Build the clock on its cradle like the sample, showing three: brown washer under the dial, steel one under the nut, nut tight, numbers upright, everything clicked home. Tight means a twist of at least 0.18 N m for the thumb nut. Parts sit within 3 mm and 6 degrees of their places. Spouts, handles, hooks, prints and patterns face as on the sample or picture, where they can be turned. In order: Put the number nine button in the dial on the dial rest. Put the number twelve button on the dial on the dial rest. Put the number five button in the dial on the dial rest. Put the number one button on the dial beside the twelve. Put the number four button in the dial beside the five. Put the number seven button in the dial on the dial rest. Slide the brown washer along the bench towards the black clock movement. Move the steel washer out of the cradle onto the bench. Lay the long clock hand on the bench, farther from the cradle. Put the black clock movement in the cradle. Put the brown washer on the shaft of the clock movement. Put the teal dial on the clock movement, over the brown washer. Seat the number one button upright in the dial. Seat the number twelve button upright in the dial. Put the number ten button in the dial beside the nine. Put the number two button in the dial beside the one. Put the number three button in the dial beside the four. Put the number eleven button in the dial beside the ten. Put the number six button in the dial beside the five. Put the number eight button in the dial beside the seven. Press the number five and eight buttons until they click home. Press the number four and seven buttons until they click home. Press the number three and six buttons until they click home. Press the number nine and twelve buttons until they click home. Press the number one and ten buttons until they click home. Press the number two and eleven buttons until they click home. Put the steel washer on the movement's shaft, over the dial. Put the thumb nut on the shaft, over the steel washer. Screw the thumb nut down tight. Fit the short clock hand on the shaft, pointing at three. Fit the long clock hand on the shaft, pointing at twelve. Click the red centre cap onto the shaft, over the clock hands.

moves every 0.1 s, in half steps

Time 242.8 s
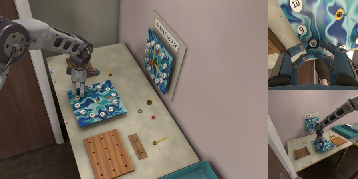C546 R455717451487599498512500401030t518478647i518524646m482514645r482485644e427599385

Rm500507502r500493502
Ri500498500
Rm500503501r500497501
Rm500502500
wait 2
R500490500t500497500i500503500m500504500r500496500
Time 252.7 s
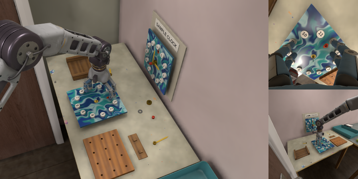C546 R482715449500600500594500467102t518441646i518559647m482559647r482441646e436603383

R499528502
R497532495i500499500
R496540492
R496546492t501501501i500497501
R496550492i500497502
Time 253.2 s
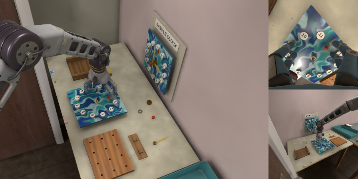C546 R482716449501600503594500467105t518440646i518561645m482559647r482441646e436603383

R496550492i500496503
R496546494t501501502
R497528497i500495503
R498508499i500495504
R500496500i500494503
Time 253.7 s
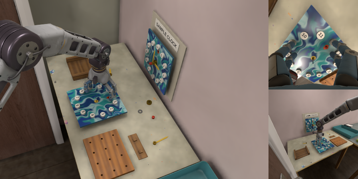C546 R482716449501600501594500467104t518441647i518561647m482559647r482441646e436603383

R500486500t501501501i500494503
R500482500t500500499
R500484500i500500499
R500492500i500503498
hold
